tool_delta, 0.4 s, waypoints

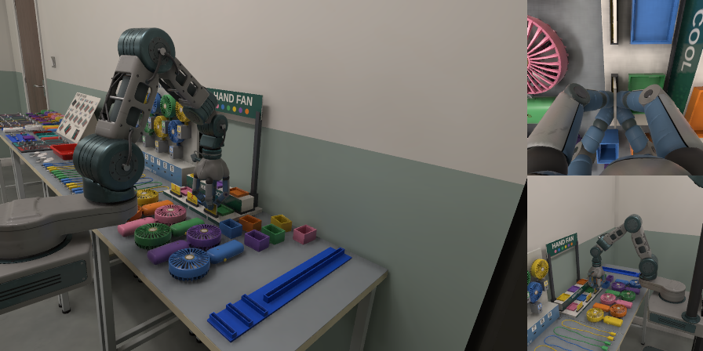R -141 411 970, 1 100 2, 100 -1 1, 3, tips 0 -11 155, 10 0 156, 0 11 156, -11 0 155. Base. Camera 464, 2 30 95, 100 -7 0

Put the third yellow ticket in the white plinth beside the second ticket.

R500500505500500500497t500500501i501500500m500501500r500500501 B500500500
